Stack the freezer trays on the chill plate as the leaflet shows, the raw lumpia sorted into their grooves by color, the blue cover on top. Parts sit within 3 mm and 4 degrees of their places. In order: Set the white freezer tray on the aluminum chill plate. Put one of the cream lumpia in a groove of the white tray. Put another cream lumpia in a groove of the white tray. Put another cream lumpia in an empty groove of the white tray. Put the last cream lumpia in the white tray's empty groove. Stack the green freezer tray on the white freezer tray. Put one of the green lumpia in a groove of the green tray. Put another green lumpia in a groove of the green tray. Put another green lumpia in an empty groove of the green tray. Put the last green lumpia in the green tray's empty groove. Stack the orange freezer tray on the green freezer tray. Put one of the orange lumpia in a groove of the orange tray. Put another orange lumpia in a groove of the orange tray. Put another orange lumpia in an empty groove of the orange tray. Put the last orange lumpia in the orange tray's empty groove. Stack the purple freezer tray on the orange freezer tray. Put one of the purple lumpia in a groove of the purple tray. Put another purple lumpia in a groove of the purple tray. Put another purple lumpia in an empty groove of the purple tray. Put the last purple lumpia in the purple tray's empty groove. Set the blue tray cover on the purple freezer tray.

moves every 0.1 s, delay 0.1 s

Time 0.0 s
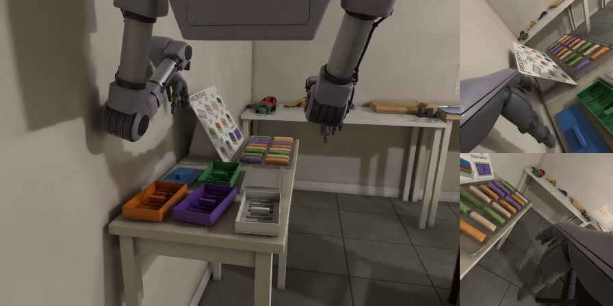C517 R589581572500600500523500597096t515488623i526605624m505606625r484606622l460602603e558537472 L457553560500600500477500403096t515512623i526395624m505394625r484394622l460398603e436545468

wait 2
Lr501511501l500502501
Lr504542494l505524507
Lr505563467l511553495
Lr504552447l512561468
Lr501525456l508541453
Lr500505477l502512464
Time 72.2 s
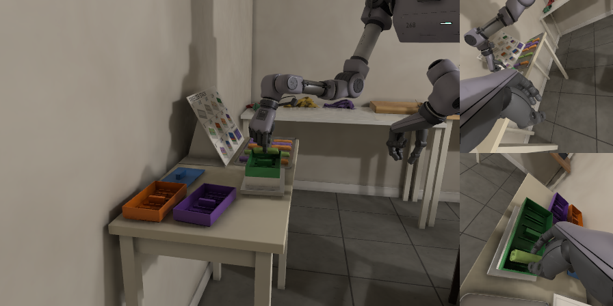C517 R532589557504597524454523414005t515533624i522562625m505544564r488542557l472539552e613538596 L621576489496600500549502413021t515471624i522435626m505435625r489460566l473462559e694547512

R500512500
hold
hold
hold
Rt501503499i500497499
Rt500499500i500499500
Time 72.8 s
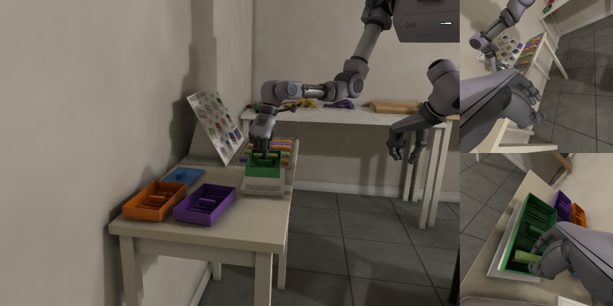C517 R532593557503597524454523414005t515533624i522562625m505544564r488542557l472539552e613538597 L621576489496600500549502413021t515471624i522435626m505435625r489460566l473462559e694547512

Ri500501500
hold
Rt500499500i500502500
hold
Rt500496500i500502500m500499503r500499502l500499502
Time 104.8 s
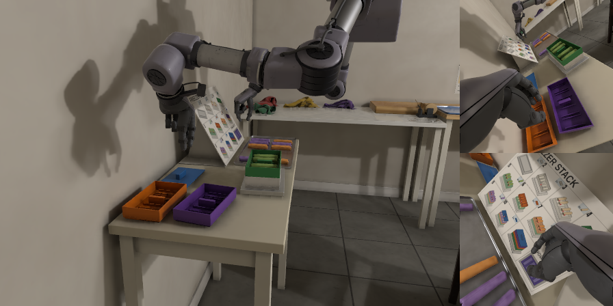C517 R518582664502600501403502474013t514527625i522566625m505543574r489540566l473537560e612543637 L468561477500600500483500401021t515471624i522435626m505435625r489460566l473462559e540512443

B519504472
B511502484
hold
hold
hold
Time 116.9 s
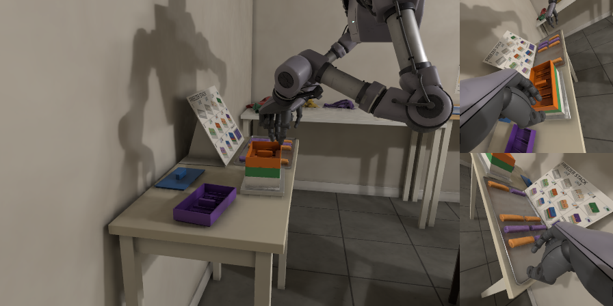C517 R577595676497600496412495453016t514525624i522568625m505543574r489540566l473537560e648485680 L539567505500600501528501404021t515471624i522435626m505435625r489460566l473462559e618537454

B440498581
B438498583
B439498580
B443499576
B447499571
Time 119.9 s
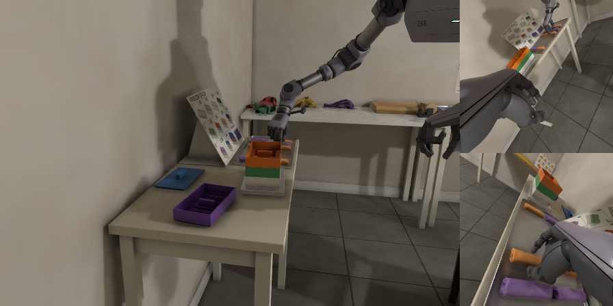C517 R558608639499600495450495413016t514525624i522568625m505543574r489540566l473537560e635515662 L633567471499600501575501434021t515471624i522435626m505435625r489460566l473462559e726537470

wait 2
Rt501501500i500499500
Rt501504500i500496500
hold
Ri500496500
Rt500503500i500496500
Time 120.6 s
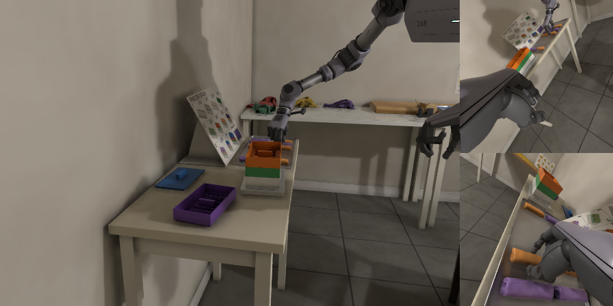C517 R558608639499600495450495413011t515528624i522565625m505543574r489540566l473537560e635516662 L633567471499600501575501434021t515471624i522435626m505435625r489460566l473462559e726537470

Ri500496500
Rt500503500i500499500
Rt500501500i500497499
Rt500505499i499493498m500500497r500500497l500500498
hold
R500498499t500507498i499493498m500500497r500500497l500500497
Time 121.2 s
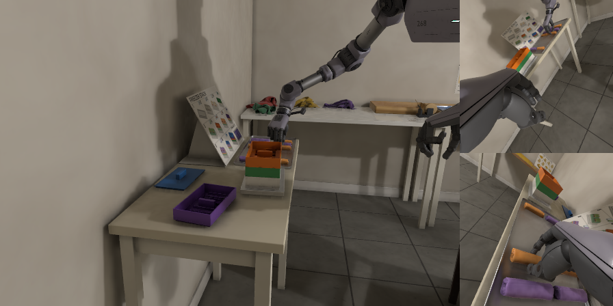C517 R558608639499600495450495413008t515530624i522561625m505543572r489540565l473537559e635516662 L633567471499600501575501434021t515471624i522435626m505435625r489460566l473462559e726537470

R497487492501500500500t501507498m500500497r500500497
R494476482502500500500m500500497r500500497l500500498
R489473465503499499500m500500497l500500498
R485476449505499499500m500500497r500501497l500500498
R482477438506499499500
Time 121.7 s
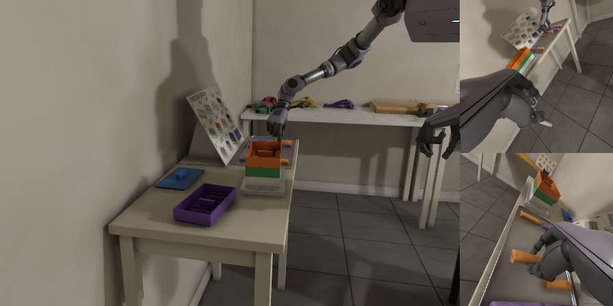C517 R555599629500600499451499413006t515531624i522561625m505543568r489540560l473537555e635513664 L633567471499600501575501434021t515471624i522435626m505435625r489460566l473462559e726537470

R482477439506500499500m500501497l500501498
R481476441506500499500r500501499
R480476439506499500500
R481478440506499500500
R482478440506499499500i499494498r500501499l500501499
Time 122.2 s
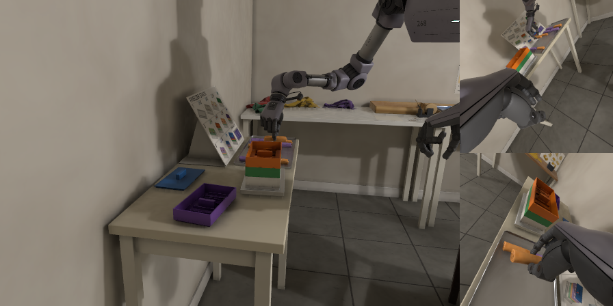C517 R545587598501600509452509413006t515531624i522560625m505544564r488542558l473538553e632533641 L633567471499600500575501434021t515471624i522435626m505435625r489460566l473462559e726537470

R482477439507499499500
R481477439507499499500
R481477438507499499500
R482480442506499499500
R487495456505499499500
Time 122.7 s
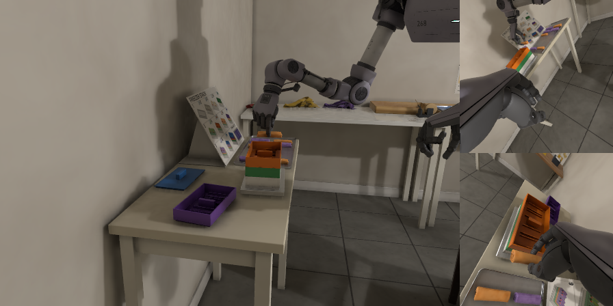C517 R535576567503598520453519414006t515531624i522560625m505544564r488543557l472539552e620543599 L633567471499600500575501434021t515471624i522435626m505435625r489460566l473462559e726537470

R492511472
R497513487502499500500
hold
hold
hold
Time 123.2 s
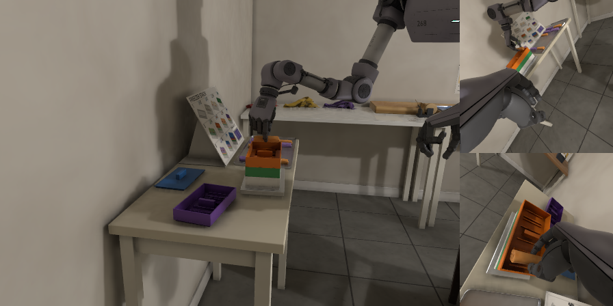C517 R532578557503597524454523414006t515531624i522560625m505544564r488543557l472539552e615540582 L633567471499600501575501434021t515471624i522435626m505435625r489460566l473462559e726537470

hold
hold
R500509500
R500517500
R501519500
R500515500
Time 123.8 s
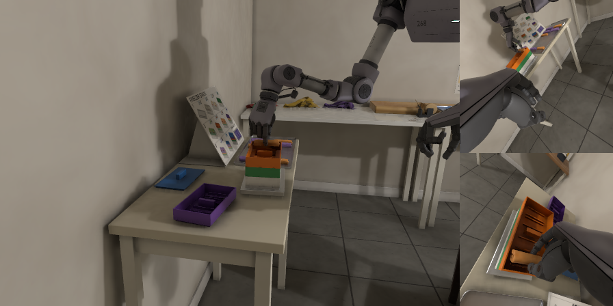C517 R532582557503597524454523414006t515531624i522560625m505544564r488543557l472539552e616540582 L633567471499600501575501434021t515471624i522435626m505435625r489460566l473462559e726537470

R500509500
hold
hold
Rt502504499i500496499
Rt501501500i500499500
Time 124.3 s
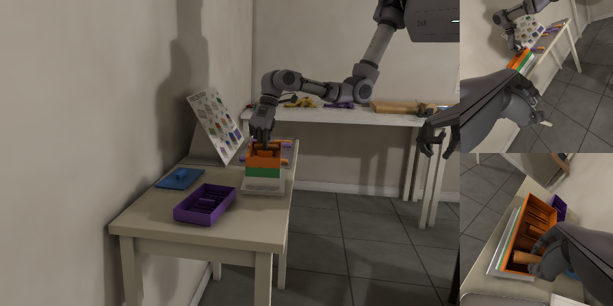C517 R532585557503597524454523414006t515531624i522560625m505544564r488543557l472539552e617541583 L633567471499600501575501434021t515471624i522435626m505435625r489460566l473462559e726537470

Rt500499500i500501500
hold
Rt499500500i500502500
Rt500499500
R500498500i500502500
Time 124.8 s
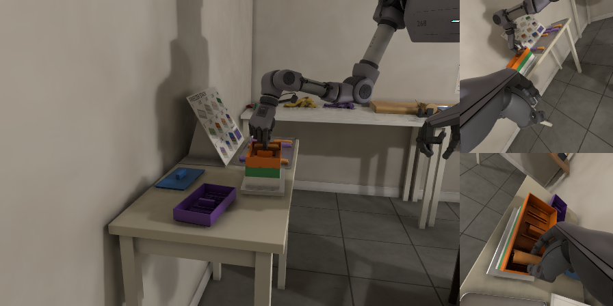C517 R532585557503597524454523414009t514529624i522560625m505544564r488543557l472539552e617541583 L633567471499600501575501434021t515471624i522435626m505435625r489460566l473462559e726537470

R500485498499500500500i500503500
R500471500497501501500m500500502r500499501l500500501
R505468514492502501500i500503501m500499505r500499505l500499504
R512477531489502501500m500499507l500499505
R519496546489501501500m500500506r500499506l500499505
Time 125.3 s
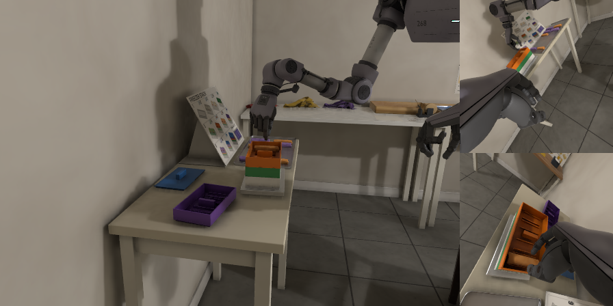C517 R533575560502599517452516414011t515528624i522564625m505544568r488541560l473539554e617541586 L633567471499600501575501434021t515471624i522435626m505435625r489460566l473462559e726537469

R522514551489501501500m500500505r500499505
R523527551489501501500l500499502
R522534549489501501500
R518542541491501501500l500500501
R512548530494501501500
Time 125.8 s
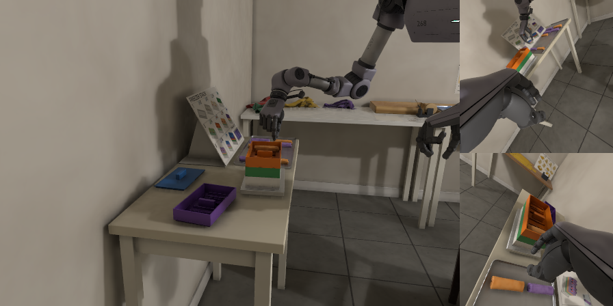C517 R544585584500600499451499413011t515528624i522565626m505543574r489540566l473537559e630541625 L633567471499600501575501434021t515471624i522435626m505435625r489460566l473462559e726537469

R507545518
R503535508
R501520502
R501508500
hold
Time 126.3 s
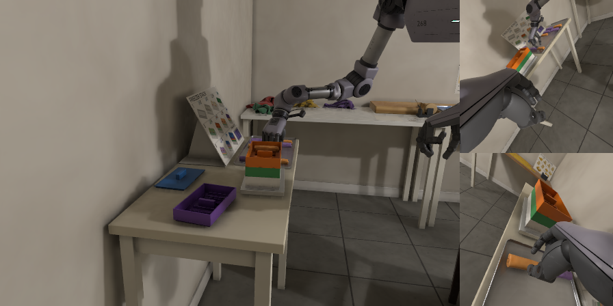C517 R547602590499600495450495413011t515528624i522565626m505543574r489540566l473538559e635540630 L633567471499600501575501434021t515471624i522435626m505435625r489460566l473462559e726537470

hold
R499506501500501500500t500498501i500502500
R499512502t500497501i500503500
R500514501t500497500
R500512500
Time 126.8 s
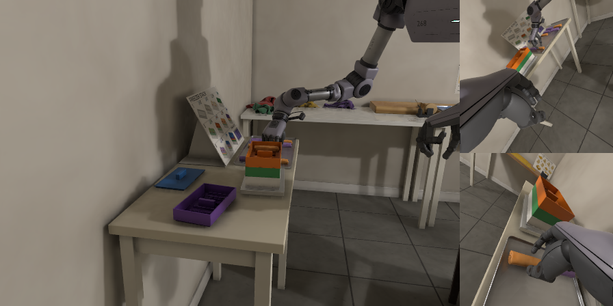C517 R547606590499600495450495414014t515526625i522567626m505543574r489540566l473538559e634540630 L633567471499600501575501434021t515471624i522435626m505435625r489460566l473462559e726537470

R500508500
hold
hold
hold
Rt500503500i499496500
Rt500505500i499494500
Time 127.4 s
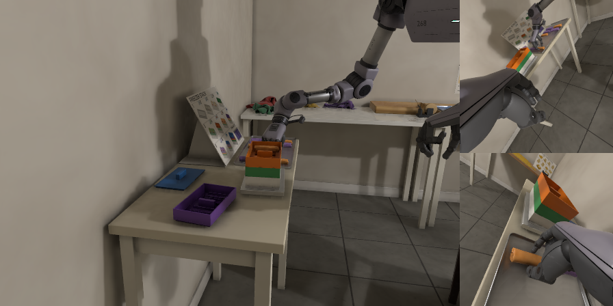C517 R547608590499600495450495414016t515525624i522568626m505543574r489540566l473538559e634541628 L633567471499600501575501434021t515471624i522435626m505435625r489460566l473462559e726537470

hold
Rt500504500i499494499
Rt500504500i499494499
Rt501500500i500497499
Rt501505498i500494498m500500499r500500499l500500499
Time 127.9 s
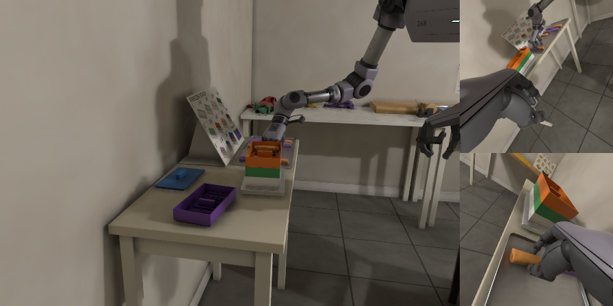C517 R547608590499600495450495414008t515529624i522561626m505543574r489540566l473538559e634541628 L633567471499600501575501434021t515471624i522435626m505435625r489460566l473462559e726537470

Rt501507498i499493498m500500497r500500497l500500497
R500491500t501508498
R500473500m500500497r500500497
R500455500499499500500m500500497r500500497l500500498
R499442498i500493498m500500497l500500498
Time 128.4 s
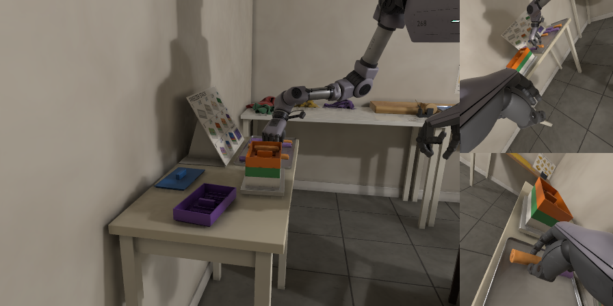C517 R547601590499600495450495414006t515530624i522560625m505544570r489540562l473538556e635540630 L633567471499600501575501434021t515471624i522435626m505435625r489460566l473462559e726537469

R495441488498499500500m500500497r500500497l500500498
R489449472498498500500m500500497r500501497l500501498
R483464455498498500500
R478480443498499500500m500501498l500501498
R476492437498499500500
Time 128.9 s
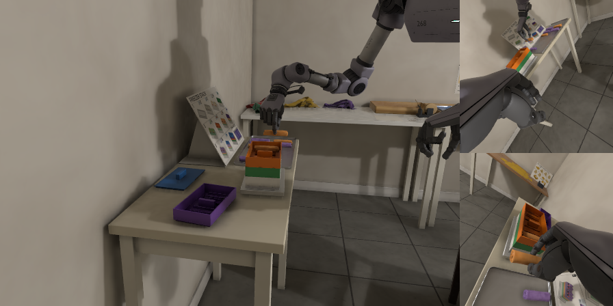C517 R541577577498600492452492413006t515530624i522559625m505544566r488541558l473539553e630538631 L633567471499600501575501434021t515471624i522435626m505435625r489460566l473462559e726537470

R476497436
R479501444499499500500
R485508457499499500500
R492510476
R497506490
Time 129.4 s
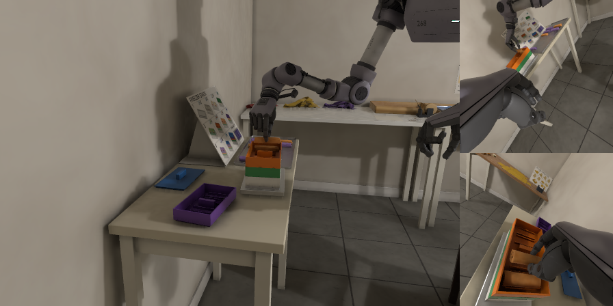C517 R531578550499599490453490412006t515530624i522559625m505545565r488541558l473539552e619543596 L633567471499600500575501434021t515471624i522435626m505435625r489460566l473462559e726537470

hold
hold
hold
R498508500500499500500
R497516500
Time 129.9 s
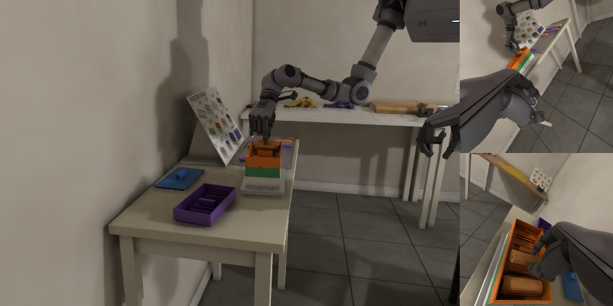C517 R530579549499599490453490412006t515530624i522559625m505545565r488541558l473539552e618542593 L633567471499600501575501434021t515471624i522435626m505435625r489460566l473462559e726537470

R498518500500499500500
R500515500t500507498m500500499r500501499l500501500
R501509500
hold
hold
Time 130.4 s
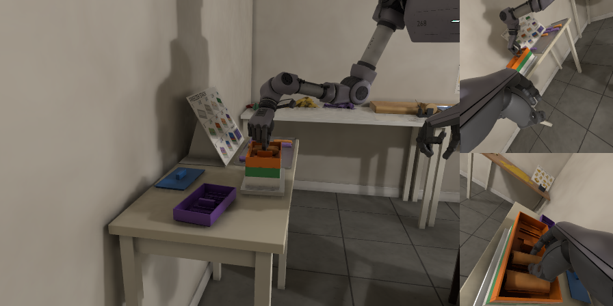C517 R530586549499599490454490411006t514531624i522559625m505545564r488542557l472540552e618542593 L633567471499600501575501434021t515471624i522435626m505435625r489460566l473462559e726537470

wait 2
Rt502505499i500495498
Rt501502500i500498500
Rt500499500i500501500
hold
Rt500499500i500501500
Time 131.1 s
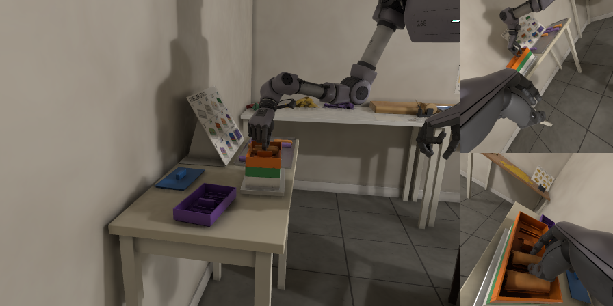C517 R530586549499599490454490412007t514530624i522560626m505545564r488542557l472540552e618542593 L633567471499600501575501434021t515471624i522435626m505435625r489460566l473462559e726537470

Rt500499500i500501500
Rt500498500i500503500m500500501
Ri500504500m500499504r500499504l500499503
Rt501499500m500499507r500499505l500499504
Ri500502500m500499507r500499505l500499505
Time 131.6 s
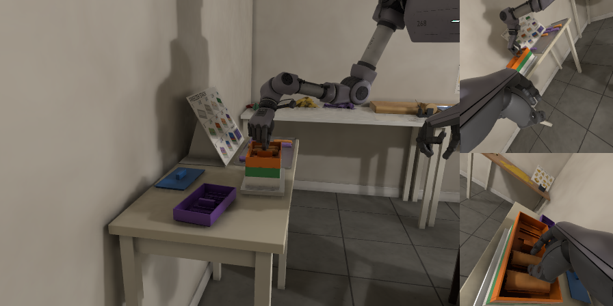C517 R530586549499599490454490412010t514528624i522563626m505544565r488542558l472540553e618542593 L633567471499600501575501434021t515471624i522435626m505435625r489460566l473462559e726537470

R500497500i500501500m500500505r500499505l500499504
R500482500m500500503
R499467503
R499467520501501500500m500500501r500500501l500499501
R501478541m500500501r500500501
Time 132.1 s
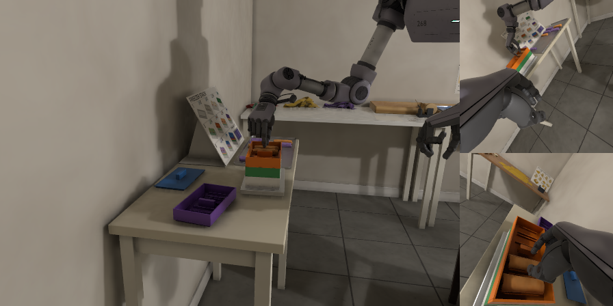C517 R530579549498599490454490412011t515528624i522565626m505543573r489540565l473538558e617542593 L633567471499600501575501434021t515471624i522435626m505435625r489460566l473462559e726537469

R502497557501501499500t500499501
R502512562
R501520563500501500500
R501521564501501500500
R501521565
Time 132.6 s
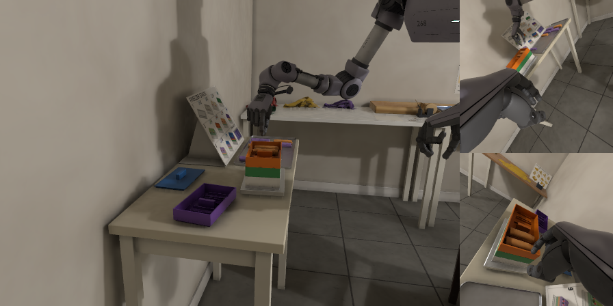C517 R531578576499600491453492412012t514527625i522565626m505543574r489540566l473537559e619539621 L633567471499600501575501434021t515471624i522435626m505435625r489460566l473462559e726537469

R501520565501501500500
R502520564
R502520563501501500500
R501521565
R501520563501501500500
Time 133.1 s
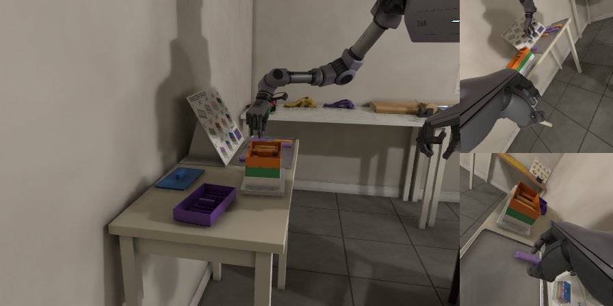C517 R532589609499600493452493413012t514527625i522565626m505543574r489540566l473537559e621527645 L633567471499600501575501434021t515471624i522435626m505435625r489460566l473462559e726537469

R501520565501502500500
R501520562
R500521550501501500500
R500520533
R501514515
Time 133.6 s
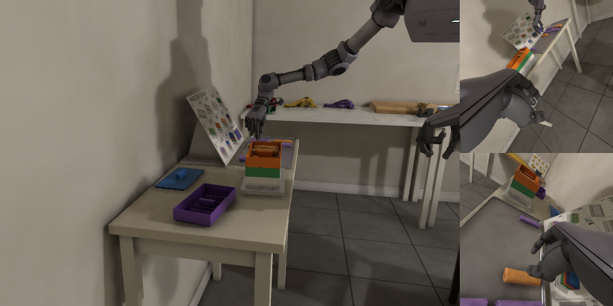C517 R533599640498600494450494414012t514527625i522565626m505543574r489540566l473537559e615519650 L633567471499600501575501434021t515471624i522435626m505435625r489460566l473462559e726537469

R501506505
hold
R500500500
R500501500i500501500
R500506500t500498500i500503500
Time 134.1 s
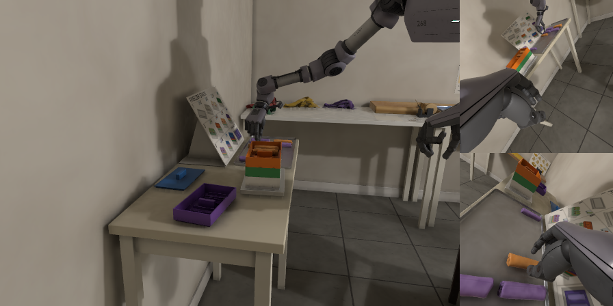C517 R533602645499600494450494414012t514527625i522565626m505543574r489540566l473537559e611519648 L633567471499600501575501434021t515471624i522435626m505435625r489460566l473462559e726537470

R499512501
R499514500
R499512500501500500500
R500508500
R500503500
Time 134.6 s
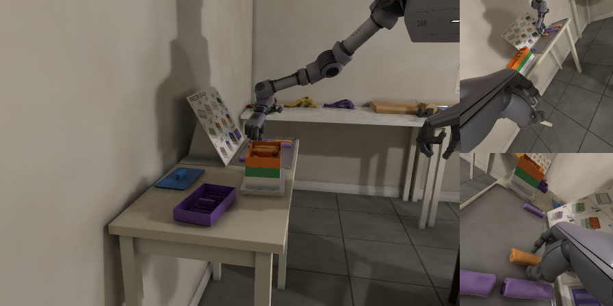C517 R533608645499600495450495414016t514525625i522568626m505543574r489540566l473537559e607520643 L633567471499600501575501434021t515471624i522435626m505435625r489460566l473462559e726537470

hold
hold
Rt501504500i500498500
Rt501507500i500494500
hold
Rt500506500i499494500
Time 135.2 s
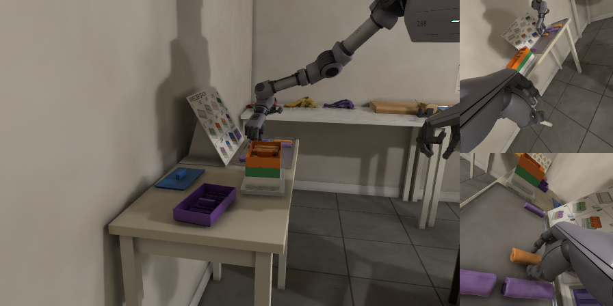C517 R533608645499600495450495414012t515528625i522566626m505543574r489540566l473537559e606521642 L633567471499600501575501434021t515471624i522435626m505435625r489460566l473462559e726537470

Rt500502499i500498499
Rt500506498i499494498m500500499r500500499l500500499
R500498499t501508497i500492497m500500497r500500497l500500497
R499487492
R499476481499500500500m500500497r500500497
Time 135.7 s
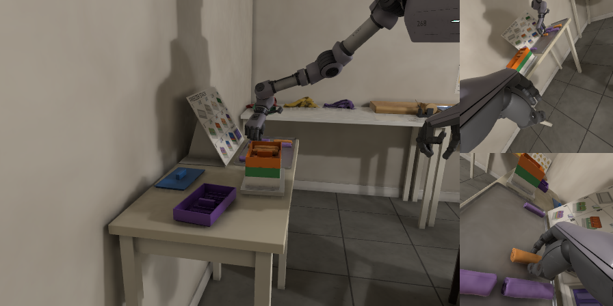C517 R533608645499600495450495414006t515532624i522563625m505543573r489541565l473537558e607521643 L633567471499600501575501434021t515471624i522435626m505435625r489460566l473462559e726537470

R499473463498499500500m500500497r500500497l500500498
R498476446497499500500t501506499m500500497l500500498
R498478436496499500500m500500497r500500497l500500498
R498478436496500501500
R497477438496500501500m500500497r500501498l500501498
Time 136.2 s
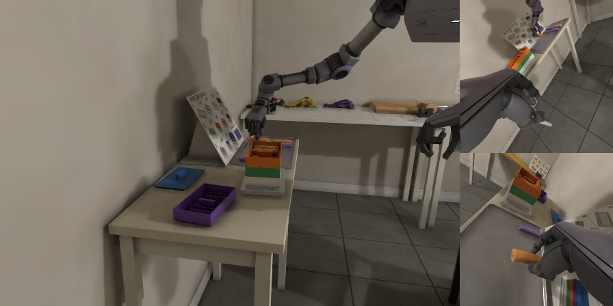C517 R532596624499600492451493413005t515532624i522562625m505543568r489541560l473537555e618524647 L633567471499600501575501434021t515471624i522435626m505435625r489460566l473462559e726537470

R497477437496499500500
R497478437497499500500
R497478438497499501500m500501498r500501499l500501499
R498479439497499501500
R497478437497499500500
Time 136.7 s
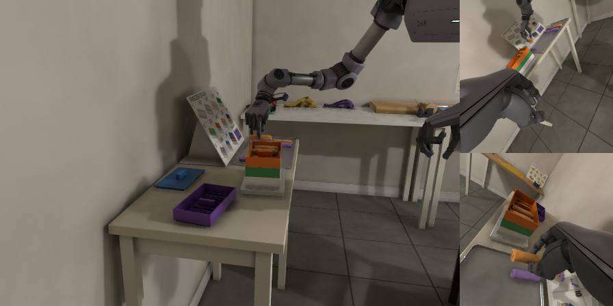C517 R530584591498599487452487413005t515532624i522562625m505544565r488542558l473538553e620533634 L633567471499600501575501434021t515471624i522435626m505435625r489460566l473462559e726537470

R497477436497499500500
R497477436497499500500
R498478438497500500500
R497478437497500501500
R497478437497499501500
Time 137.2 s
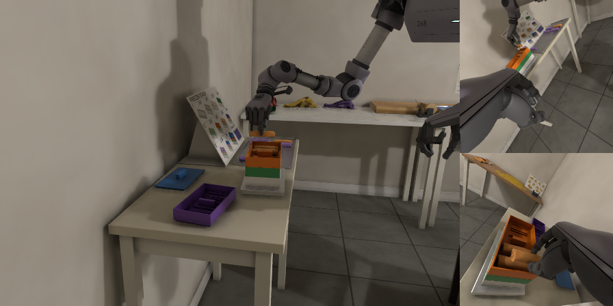C517 R528573559498598482452483414005t515532624i522562625m505544564r488542558l473539552e616541607 L633567471499600501575501434021t515471624i522435626m505435625r489460566l473462559e726537470

R497482438497499500500
R498497442497499500500
R499515448
R500529464499500501500
R499532484499500501500
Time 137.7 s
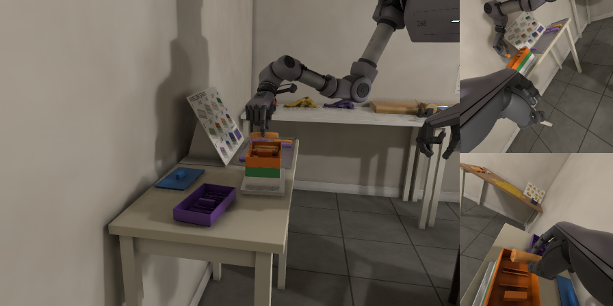C517 R526569527498597477454478414005t515532624i522562625m505544564r488542558l473539552e614539579 L633567471499600501575501434021t515471624i522435626m505435625r489460566l473462559e726537470

R500523498
hold
hold
hold
hold
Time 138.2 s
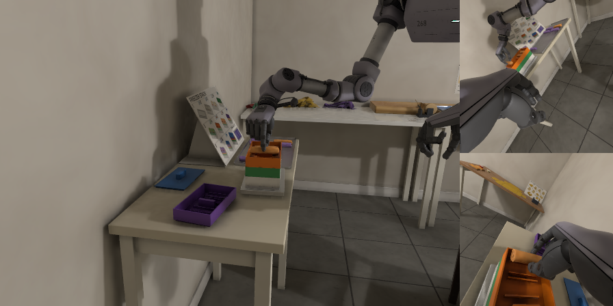C517 R526578523497597476454477414005t515532624i522562625m505544564r488542558l473539552e615539577 L633567471499600501575501434021t515471624i522435626m505435625r489460566l473462559e726537470

hold
R499509501
R499518501500499500500
R500520501
R500515500
R500508500
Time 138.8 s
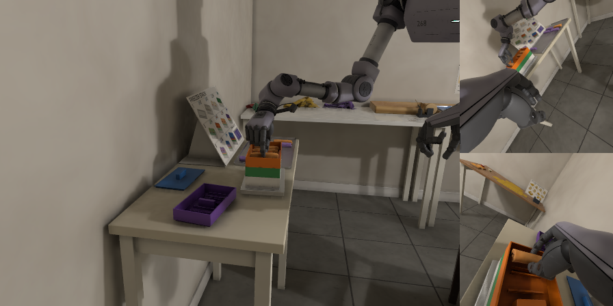C517 R526583523497597476455477414005t515532624i522562625m505544564r488542558l473539552e614538577 L633567471499600501575501434021t515471624i522435626m505435625r489460566l473462559e726537470

hold
hold
Rt501505499i499495499
Rt501502500i500498500
Rt500499500i500501500
hold
